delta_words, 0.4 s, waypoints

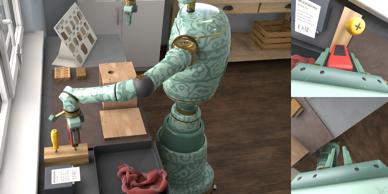R -49 928 2013, -3 100 -1, 17 2 99, 20. L -248 1058 1126, 0 100 0, -36 0 93, 60. Base. Camera 1215, 3 59 80, 100 -6 0

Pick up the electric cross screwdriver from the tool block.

R right 0 L right 0 ccw 4 B500500500
